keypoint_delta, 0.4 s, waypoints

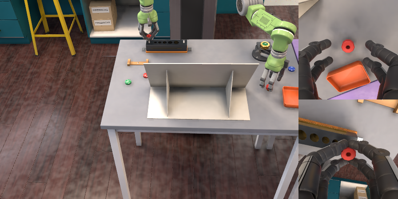R -65 1017 1440, 0 100 0, -98 0 -18, 0, tips 19 -7 145, 18 7 145, -18 7 146, -18 -7 146. L 459 1053 1111, 0 100 0, 63 0 78, 60, tips 18 38 147, 18 -38 147, -18 -38 147, -18 38 146. Base. Camera 1961, -4 71 70, 100 6 0

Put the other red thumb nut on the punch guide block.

R499500501t500504498i500495498m500494498r500507497 L499512500495500494506500508t500495500i500505500m500505500r500495500 B500500500
